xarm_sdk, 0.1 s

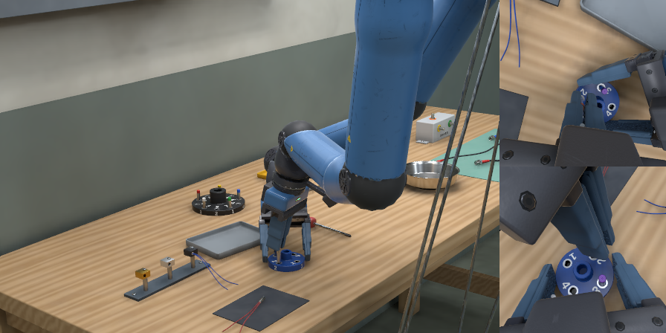R 427 -61 22, -43 64 -63, 84 55 -1, 74. L 433 -33 58, 25 0 -97, 1 -100 1, 7. Base. Camera -376 1274 685, 53 -80 -29, -84 -54 -3
right.set_servo_cartesian([427.2, -61.3, 22.4, -179.5, -50.6, 122.9])
right.set_gripper_position(671)
left.set_servo_cartesian([432.7, -32.7, 58.1, 179.6, -14.7, 0.6])
left.set_gripper_position(61)
base.move(0.0, 0.0, 0.0)

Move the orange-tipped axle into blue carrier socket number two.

right.set_servo_cartesian([427.2, -61.3, 18.2, -179.5, -50.1, 122.7])
right.set_gripper_position(543)
left.set_servo_cartesian([433.2, -33.1, 54.8, 179.6, -14.7, 0.6])
left.set_gripper_position(4)
base.move(0.1, -0.2, 0.0)
